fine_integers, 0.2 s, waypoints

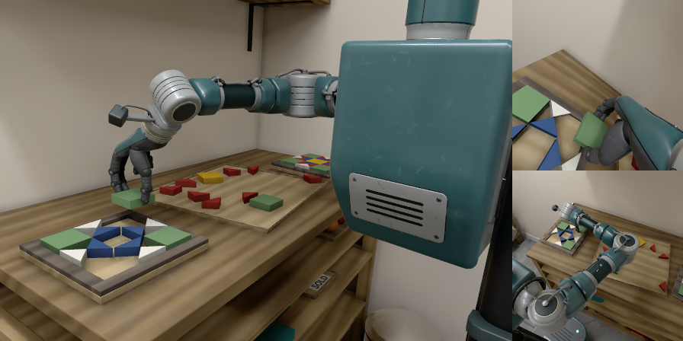R 548 109 82, 2 -1 -100, 100 9 2, 56, tips 15 11 124, 24 82 125, 7 82 125, -10 41 61, -22 40 55. Base. Camera -108 495 330, 64 -73 -26, -74 -67 5
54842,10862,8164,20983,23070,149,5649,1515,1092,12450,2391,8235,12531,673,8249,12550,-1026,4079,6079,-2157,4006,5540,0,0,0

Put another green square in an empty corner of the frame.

54586,12752,6823,20641,23502,293,4152,1577,1545,12441,2379,8041,12530,668,8052,12531,-1044,4100,6057,-2119,4009,5546,-6,1,0
